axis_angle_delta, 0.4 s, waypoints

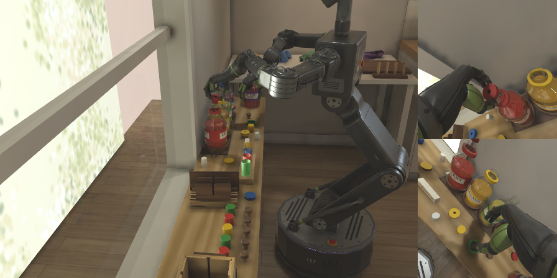R 400 94 166, -2 0 -100, 78 62 -2, 62, tips 15 8 124, 24 85 125, 6 85 125, -10 40 66, -22 39 60. L 456 367 254, 20 7 -98, -92 -34 -21, 35, tips 15 -19 124, 24 -70 126, 6 -68 125, -10 -42 56, -22 -41 51. Base. Camera -291 1777 825, 44 -79 -44, -88 -47 -4

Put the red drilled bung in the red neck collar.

right position: -1.9 11.3 -10.3; rotation: 0.05 -0.05 1.00 11.5; gripper: 6.2; thumb: 0.0 0.0 0.0; index: 0.0 0.0 0.0; middle: 0.0 0.0 0.0; ring: 0.0 0.0 0.0; little: 0.0 0.0 0.0
left position: 0.0 0.0 0.0; rotation: -0.03 -1.00 -0.07 0.4; gripper: 2.0; thumb: 0.1 -1.8 -0.4; index: 0.0 1.0 -0.3; middle: 0.0 0.8 -0.3; ring: 0.0 0.0 0.0; little: 0.0 0.0 0.0
base: 0.0 0.0 0.0
